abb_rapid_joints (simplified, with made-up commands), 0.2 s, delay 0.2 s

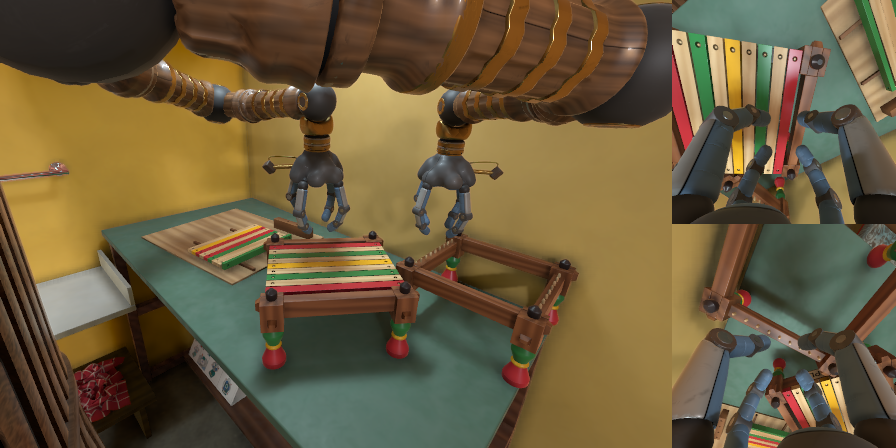R joints 23 86 -95 83 86 -83 -113, 755 -32 222, 2 2 -100, -99 10 -2, 60, tips 0 -40 179, 40 0 179, 0 40 179, -40 0 179. L joints 47 78 -95 132 74 -98 18, 507 147 225, 6 7 -100, -41 91 4, 60, tips 0 40 179, 39 0 179, 0 -40 179, -40 0 179. Torso joints 386. Base. Camera 81 -485 517, 57 74 -37, 80 -60 3
T_ROB_R: MoveAbsJ [22.8,86.4,-95.3,83.3,86.4,-82.8,-113.2], v10, fine, tool0;
T_ROB_R: g_MoveTo 60.3;
T_ROB_R: Set_thumb [0.0,-39.8,178.8];
T_ROB_R: Set_index [40.1,0.3,178.8];
T_ROB_R: Set_middle [-0.1,40.1,178.6];
T_ROB_R: Set_ring [-39.6,0.1,178.6];
T_ROB_L: MoveAbsJ [47.2,77.7,-94.9,132.0,73.6,-98.2,18.2], v10, fine, tool0;
T_ROB_L: g_MoveTo 60.1;
T_ROB_L: Set_thumb [0.0,39.7,179.0];
T_ROB_L: Set_index [39.4,0.0,178.8];
T_ROB_L: Set_middle [-0.3,-39.9,178.8];
T_ROB_L: Set_ring [-40.0,-0.3,179.0];
Set_torso [385.6];
Set_base [0.0,0.0,0.0];

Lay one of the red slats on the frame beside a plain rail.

T_ROB_R: MoveAbsJ [21.2,86.4,-95.0,83.3,86.4,-82.6,-113.8], v40, fine, tool0;
T_ROB_R: g_MoveTo 59.8;
T_ROB_R: Set_thumb [0.0,-39.6,178.7];
T_ROB_R: Set_index [40.4,-0.4,178.7];
T_ROB_R: Set_middle [0.0,39.8,178.5];
T_ROB_R: Set_ring [-39.5,0.0,178.7];
T_ROB_L: MoveAbsJ [48.3,80.8,-96.6,134.7,75.2,-96.4,25.0], v80, fine, tool0;
T_ROB_L: g_MoveTo 59.8;
T_ROB_L: Set_thumb [0.0,40.4,178.4];
T_ROB_L: Set_index [39.5,0.5,178.3];
T_ROB_L: Set_middle [-0.5,-39.7,178.9];
T_ROB_L: Set_ring [-40.5,-0.3,178.8];
Set_base [0.1,0.0,0.0];
